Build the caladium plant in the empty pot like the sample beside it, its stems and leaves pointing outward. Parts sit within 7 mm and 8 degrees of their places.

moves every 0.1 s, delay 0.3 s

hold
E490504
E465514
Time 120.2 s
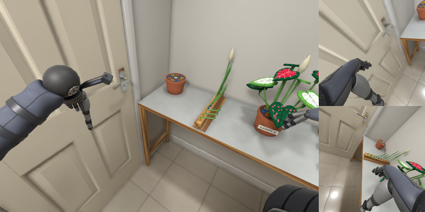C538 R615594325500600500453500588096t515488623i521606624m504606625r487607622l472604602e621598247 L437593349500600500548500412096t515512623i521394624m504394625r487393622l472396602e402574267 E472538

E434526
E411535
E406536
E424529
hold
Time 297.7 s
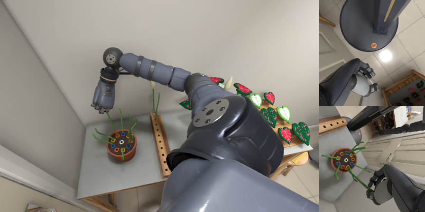C549 R440623352442579519516533407000t513527623i520545617m505537596r491533567l480534563e535592349 L489762142522559423509420441021t515471624i521436625m504435625r488435622l472433609e470635170 E444549

hold
R500501500
R501507499
R501513499
R501514500
R500514501
R499511501
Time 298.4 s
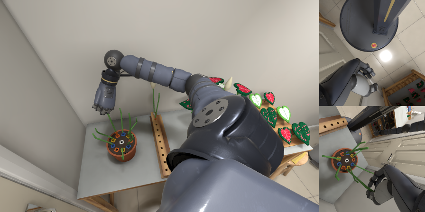C549 R441626352442579518516533407000t513527623i520545617m505537596r491533567l480534563e536592349 L489762142522559423509420441021t515471624i521436625m504435625r488435622l472433609e470635170 E444549

R498508502
hold
hold
hold
Rt503492501i500498500m500498500
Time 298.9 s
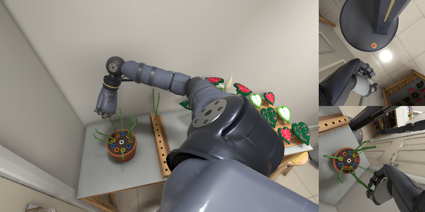C549 R441632352442579519516533407000t513527623i520545617m505537596r491533567l480534563e536594347 L489762142522559423509420441021t515471624i521436625m504435625r488435622l472433609e470635170 E444549

R500500500
Rt503492501
Rt501492500i500498499
Rt499496500i500498499
Rt499499500i500498499
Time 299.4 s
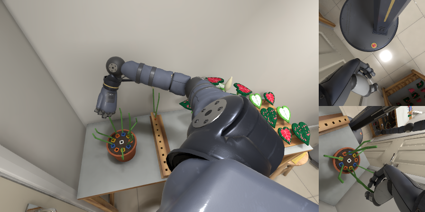C549 R441632352442579519516533407003t516521624i520543617m505535596r491533567l480534563e536594347 L489762142522559423509420441021t515471624i521436625m504435625r488435622l472433609e470635170 E444549

Rt499502500i500498500
Ri500498500
Ri500498499
hold
Ri500500499
Ri500501500
Ri500502500
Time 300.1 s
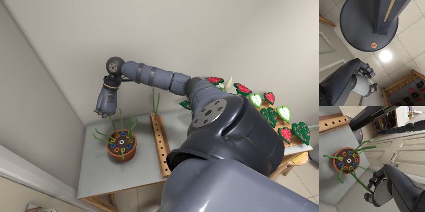C548 R441632352442579519516533407005t515518624i520541617m505535596r491533567l480534563e536594347 L489762142522559423509420441021t515471624i521436625m504435625r488435622l472433609e470635170 E444549

R500496498
R501492496
R501483496t500498500i500499500
R500476498t500497500
R500471500
R502470502500500501500t500497501
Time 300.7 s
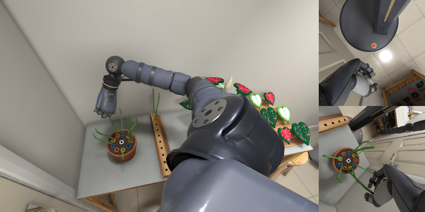C549 R441631352442579519516533407006t515518624i520543616m505535596r491533567l480534563e536594347 L489762142522559423509420441021t515471624i521436625m504435625r488435622l472433609e470635170 E444549

R509474509499501504500
R519480518498503508500
R529487526498504512500
R536492530498505513500
R540496531498505511500
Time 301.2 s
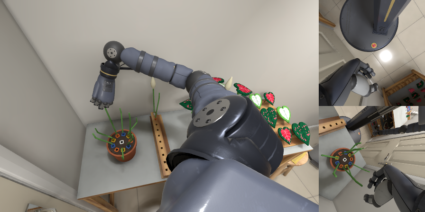C548 R442616353440578519514534407009t515514625i520541616m505535596r491533567l480534563e538589350 L490762142522559423509420441021t515471624i521436625m504435625r488435622l472433609e470635170 E444549

R541499530499506507500
R541502528501506502500
R541505525501506498500
R540508522501506494500
R540512521501506491500
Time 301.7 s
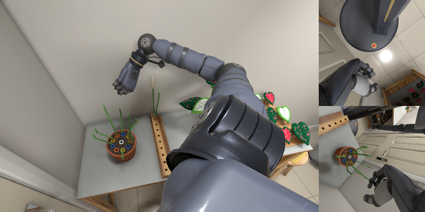C549 R458611367428566522501532405010t515513625i520541616m505535596r491533567l480534563e562579347 L489762142522559423509420441021t515471624i521436625m504435625r488435622l472433609e470635170 E444549

R540517520500506489500
R539522518500506489500
R536526516500505489500
R531529513500504491500e504501496
R520528509500502494500 Le499500499
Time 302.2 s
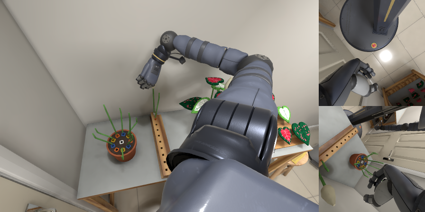C549 R483617382438572531492534406010t515513625i520541616m505535596r491533567l480534563e574571343 L489762142522559423509420441021t515471624i521436625m504435625r488435622l472433609e470635170 E444549

R511526504501501496500
R503522501
R500517500
R500509500500500500500
hold
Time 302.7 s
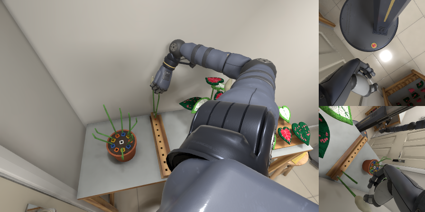C549 R497631388450580535492535407010t515513625i520541616m505535596r491533567l480534563e576573341 L489762142522559423509420441021t515471624i521436625m504435625r488435622l472433609e470635170 E444549

hold
hold
hold
hold
R502506501t500498500
R504512501
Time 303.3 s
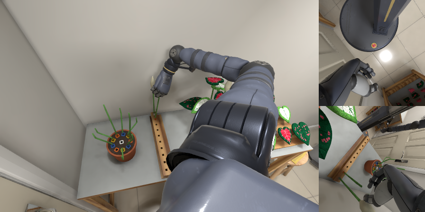C549 R498636388451580535492536407010t515513625i520541616m505535596r491533567l480534563e575575341 L489762142522559423509420441021t515471624i521436625m504435625r488435622l472433609e470635170 E444549

R504516501
R502518501501500500500
R500518500
R500517500
R500515501
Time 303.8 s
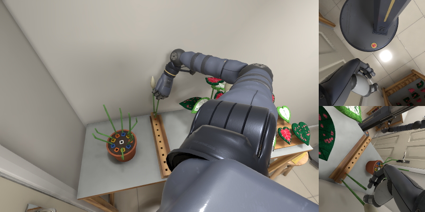C549 R499642388451580535492536407011t515512625i520541616m505535596r491533567l480534563e575577340 L489762142522559423509420441021t515471624i521436625m504435625r488435622l472433609e470635170 E444549

R500512502e496504501
hold
R500501500
hold
hold
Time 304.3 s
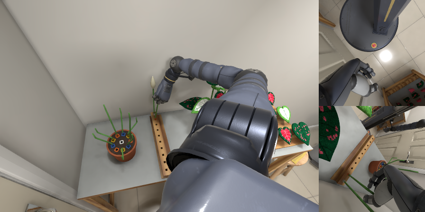C549 R499649389451580536492536407012t515512625i520541616m505535596r491533567l480534563e573581340 L489762142522559423509420441021t515471624i521436625m504435625r488435622l472433609e470635170 E444549

Rt499508500
Rt497505500
Rt498511499
Rt499510499
Rt501510499
Rt501510498
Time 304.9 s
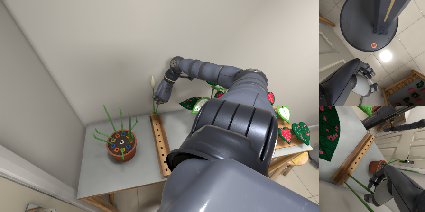C549 R499650389451579536492536407007t514516625i520541616m505535596r491533567l480534563e573581340 L489762142522559423509420441021t515471624i521436625m504435625r488435622l472433609e470635170 E444549

Rt501510498
Rt501510498i500498499
Rt501510498
hold
Rt500508498
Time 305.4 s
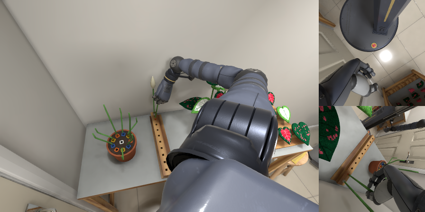C548 R499650389451580536492536407000t513525624i521543616m505535596r491533567l480534563e573581340 L489762142522559423509420441021t515471624i521436625m504435625r488435622l472433609e470635170 E444549

hold
Rt502493501i499498499
Rt503492501
Rt503492501i500499500
Rt503492500
Rt500494500
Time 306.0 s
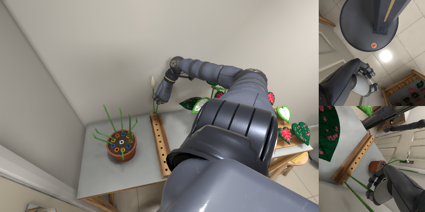C549 R499650389451580535492536407000t513525623i521543617m505535596r491533567l480534563e573581340 L489762142522559423509420441021t515471624i521436625m504435625r488435622l472433609e470635170 E444549

Rt499497500
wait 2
Rt499500500
hold
Rt500499500
hold
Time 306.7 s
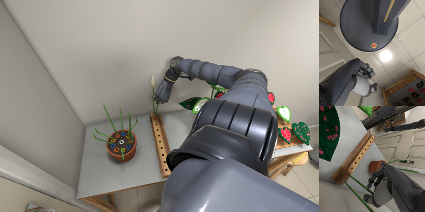C549 R499650389451580536492536407010t515513624i521542617m505535596r491533567l480534563e573581340 L489762142522559423509420441021t515471624i521436625m504435625r488435622l472433609e470635170 E444549

hold
R501500499
R502500499
R502499500
R501499500499500500500
hold
R500500500
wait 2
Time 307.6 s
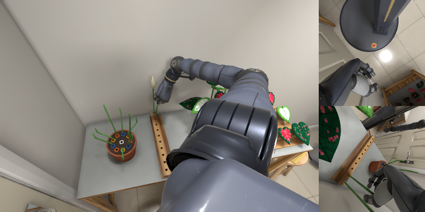C549 R500649389451580535492536407010t515513624i521542617m505535596r491533567l480534563e574581340 L489762142522559423509420441021t515471624i521436625m504435625r488435622l472433609e470635170 E444549

Rt497503501
Rt497509499
Rt498510499
Rt500510499
R500500500t501508499
Rt501507499
Rt501509498
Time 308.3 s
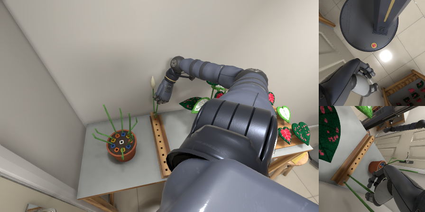C549 R500649389451580535492536407002t513521624i521542617m505535596r491533567l480534563e574581340 L489762142522559423509420441021t515471624i521436625m504435625r488435622l472433609e470635170 E444549

Rm500499500
Ri499499499
Rt501507499
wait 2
R497498501
R495495502
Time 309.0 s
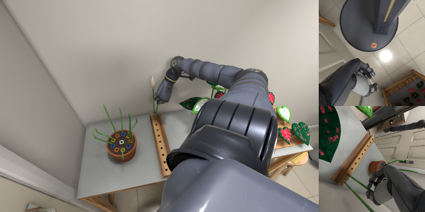C549 R500649389451580535492536407000t513525623i521542617m505535596r491533567l480534563e574581340 L489762142522559423509420441021t515471624i521436625m504435625r488435622l472433609e470635170 E444549

R496489502
R498482501
R499476500
R500473498
R500470495
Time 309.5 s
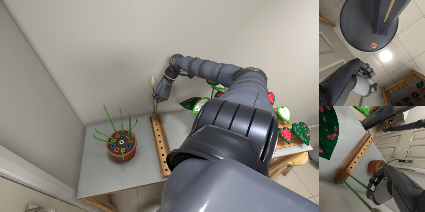C549 R499646389451580535492536407000t513525624i521542617m505535597r491533567l480534563e573580340 L489762142522559423509420441021t515471624i521436625m504435625r488435622l472433609e470635170 E444549

R499473490501501500500
R497495482502507500500
R494518475503515500500
R490524478503521501500e513517482
R487518486503525501500
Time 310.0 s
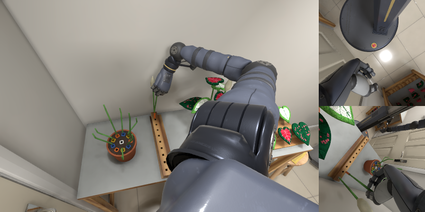C549 R498632387452579537490537408000t513525624i521543617m505535597r491533567l480534563e577574340 L489762142522559423509420441021t515471624i521436625m504435625r488435622l472433609e470635170 E444549

R485510493503526500500t500507498
R484504497502525500500
R483498500501523500500
R483494502501522500500t502508499
R482489502501522500500
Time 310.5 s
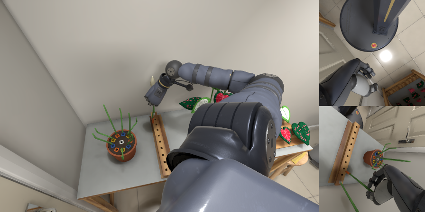C548 R492641379472576558453542422000t512525623i521542617m505535596r491533567l480534563e582581334 L489762142522559423509420441021t515471624i521436625m504435625r488435622l472433609e470635170 E444549

R482487501500521500500
R480484499500521500500
R478480498500523501500
R475475495500525501500
R472472491499526501500
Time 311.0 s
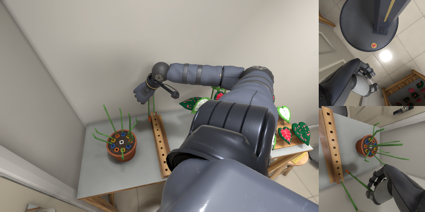C549 R484636380498576565426543448000t513526624i521543617m505535596r491533567l480534563e576578339 L489762142522559423509420441021t515471624i521436625m504435625r488435622l472433609e470635170 E444549

R468469485499528501500
R465467478500529502500
R465467472500528502500
R467469468500526502500
R471474465500522502500e439507501
